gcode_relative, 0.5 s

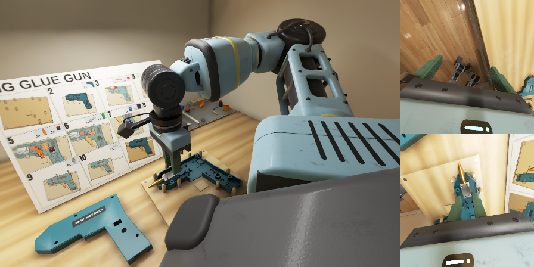R 371 -356 60, 0 0 -100, 85 -52 0, 25. L 455 252 167, 0 0 -100, 41 -91 0, 110. Base. Head -70 34. Camera 197 -84 368, 28 -78 -55, -94 -34 0

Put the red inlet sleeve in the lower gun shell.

T1 G91 G1 X3.2 Y-1.5 Z19.1 A0.1 B-0.1 C0.0 S31.8
